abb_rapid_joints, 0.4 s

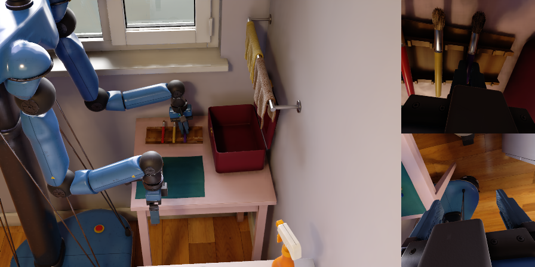R joints 4 -4 119 0 -115 -4, 394 -239 121, 0 0 -100, 0 -100 0, 94. L joints 9 7 91 2 -89 79, 507 275 34, 14 -1 -99, 99 -4 14, 10. Torso joints 672. Base. Camera 495 -1392 1468, 4 75 -66, 100 -5 0
T_ROB_R: MoveAbsJ [4.3,-4.1,119.5,-0.1,-115.2,-4.4], vmax, fine, tool0;
T_ROB_R: g_MoveTo 94.0;
T_ROB_L: MoveAbsJ [8.7,6.7,90.8,1.6,-89.4,78.8], vmax, fine, tool0;
T_ROB_L: g_MoveTo 10.3;
Set_torso [671.8];
Set_base [0.0,0.0,0.0];

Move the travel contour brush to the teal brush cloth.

T_ROB_L: MoveAbsJ [7.9,6.6,96.8,1.6,-95.6,79.8], vmax, fine, tool0;
T_ROB_L: g_MoveTo 0.4;
Set_base [0.1,0.0,0.0];
